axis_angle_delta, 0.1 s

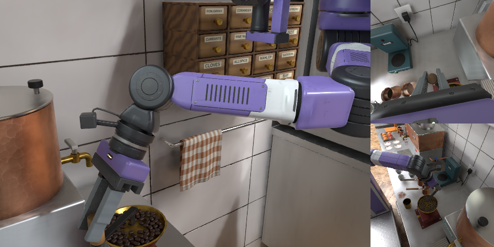R 301 719 260, 1 51 -86, 100 -2 0, 26. Camera -168 859 630, 76 -55 -36, -58 -81 1

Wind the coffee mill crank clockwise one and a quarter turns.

position: 4.4 1.2 -0.1; rotation: 0.30 0.05 -0.95 2.1; gripper: 2.3
